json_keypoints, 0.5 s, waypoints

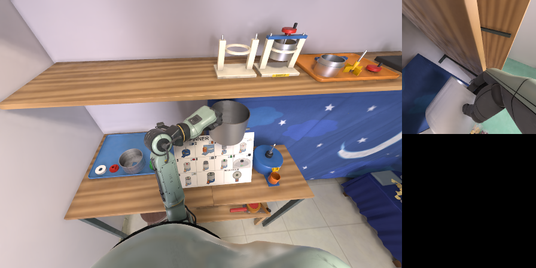R 466 -319 1197, 8 -69 -72, 9 -72 69, 6, tips 19 44 147, 30 73 149, 8 65 150, -14 51 67. Base. Head -30 47. Camera 99 -40 1628, 59 -34 -73, -50 -86 0
{"arm": {"points": [456.4, -236.8, 1283.8, 465.0, -310.3, 1188.5, 467.3, -328.6, 1206.2], "thumb": [19.0, 44.2, 147.3], "index": [30.2, 73.1, 148.9], "middle": [7.9, 64.7, 149.6], "ring": [-13.6, 50.8, 67.3]}, "base": [0.0, 0.0, 0.000], "head": [-0.527, 0.823]}

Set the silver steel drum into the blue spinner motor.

{"arm": {"points": [376.5, -409.7, 1281.0, 373.2, -487.7, 1189.3, 372.6, -501.8, 1203.5], "thumb": [20.5, 59.5, 141.7], "index": [29.7, 68.6, 147.7], "middle": [7.1, 55.8, 145.2], "ring": [-13.6, 50.9, 67.2]}}
